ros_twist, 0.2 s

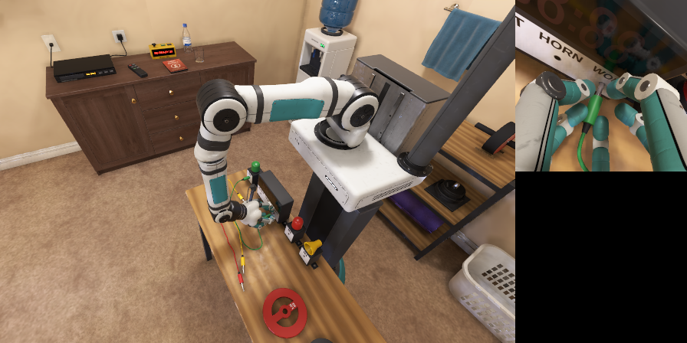R 234 -47 61, -80 -3 -60, 15 96 -25, 30, tips 0 -23 147, 21 -7 146, 13 19 146, -14 18 146, -22 -7 147. Base. Camera 555 425 931, -32 -60 -73, -91 41 6

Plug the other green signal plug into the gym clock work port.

twist: {linear: {x: -0.009, y: 0.000, z: 0.005}, angular: {x: 0.00, y: 0.00, z: 0.00}}
gripper: {position: 0.033}
thumb: {thumb_x: 0.000, thumb_y: -0.012, thumb_z: 0.000}
index: {index_x: 0.011, index_y: -0.003, index_z: 0.000}
middle: {middle_x: 0.006, middle_y: 0.006, middle_z: 0.000}
ring: {ring_x: -0.006, ring_y: 0.008, ring_z: 0.001}
little: {little_x: -0.015, little_y: -0.008, little_z: -0.001}
cmd_vel: {linear: {x: 0.000, y: 0.000}, angular: {z: 0.00}}
